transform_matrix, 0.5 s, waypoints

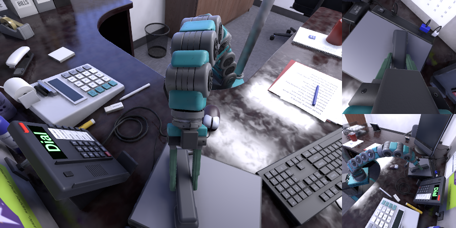R 751 -321 75, 67 -3 -75, 0 -100 5, 38. Camera 885 -381 500, -62 8 -78, 5 100 6
matrix: 0.746 0.002 0.666 0.751 0.031 -0.999 -0.032 -0.321 0.665 0.045 -0.745 0.075; gripper: 0.038

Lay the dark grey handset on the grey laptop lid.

matrix: 0.741 0.002 0.671 0.751 0.030 -0.999 -0.031 -0.322 0.671 0.043 -0.740 0.075; gripper: 0.056
